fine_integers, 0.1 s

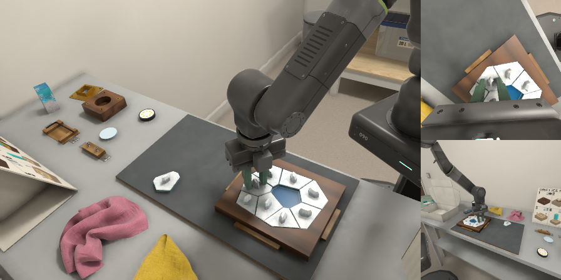R 535 -48 847, 0 0 -100, -99 16 0, 25. Base. Camera 787 331 1386, -29 -68 -67, -88 47 -10
53490,-4846,84703,20312,-23928,-22,2476,0,0,0

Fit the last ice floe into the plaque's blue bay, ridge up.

53459,-4825,84876,20314,-23929,-18,2476,-11,20,0
